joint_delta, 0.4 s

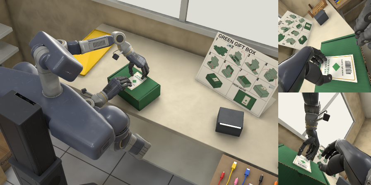R joints -3 33 -78 92 114 99 -99, 491 26 150, 83 -23 -50, 48 -13 87, 21, tips 15 29 124, 21 64 125, 4 64 125, -12 65 122, -28 67 110. L joints 18 84 -85 49 110 -64 -52, 622 34 111, 0 0 -100, -24 97 0, 44, tips 15 -17 125, 21 -76 126, 4 -77 125, -12 -77 122, -28 -79 109. Torso joints 512. Base. Camera -460 -661 1263, 60 38 -71, 55 -84 2

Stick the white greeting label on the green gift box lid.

R546446483555447484468501t500499500i500500500m500500500r500500500l500500500 L497479498492493512486501t500500500i500500500m500501500r500500500l500500500
